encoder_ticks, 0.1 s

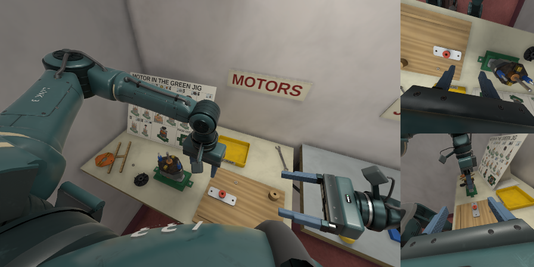R joints 54 69 -77 124 -39 34 -83, 340 -85 199, 1 95 -31, 100 -1 0, 92. L joints 95 42 -107 123 86 -77 81, 356 135 135, 0 0 -100, 1 100 0, 55. Torso joints 444. Base. Head 24 44. Camera 104 33 556, 66 29 -69, 41 -91 0
2659,2839,1168,3456,1610,2437,1108,92,3125,2522,836,3448,3025,1174,2964,55,444,0,0,2048,2322,2548

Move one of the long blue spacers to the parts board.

2660,2838,1167,3456,1609,2436,1109,92,3168,2623,855,3475,3077,1132,2887,23,444,0,0,2048,2322,2548
